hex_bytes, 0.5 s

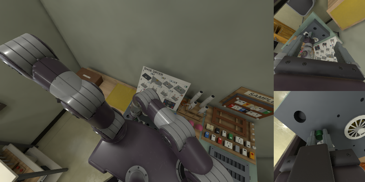R -8 897 288, 0 100 0, 81 0 59, 22. L -294 617 308, 44 90 6, -14 1 99, 94. Base. Camera 970, 0 85 53, 100 0 0

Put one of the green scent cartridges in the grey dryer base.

80780A8008008008007BF7FF804802800800800000800800800
